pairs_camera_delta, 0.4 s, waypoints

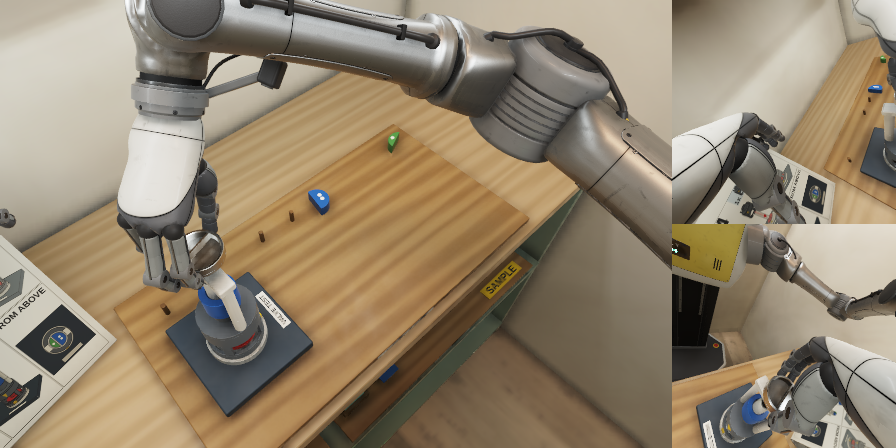R -145 28 501, 2 60 80, -24 78 -58, 49, tips 13 17 135, 26 82 136, 7 82 136, -11 43 71. L -355 43 474, 2 59 81, 19 79 -58, 104, tips 9 10 133, 25 -112 135, 6 -113 135, -11 -113 131. Base. Camera 1491, -2 -59 -80

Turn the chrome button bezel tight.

R: position x=+0 y=+1 z=+1 rotation rx=+0.4 ry=+9.1 rz=+11.9 grip=-3 thumb thumb_x=+0 thumb_y=+3 thumb_z=-1 index index_x=+0 index_y=-1 index_z=+0 middle middle_x=+0 middle_y=+0 middle_z=+0 ring ring_x=+0 ring_y=+0 ring_z=-2 | L: position x=+0 y=+0 z=+0 rotation rx=+0.0 ry=+0.0 rz=+0.0 | base forward=+0 left=+0 turn_left=+0.0
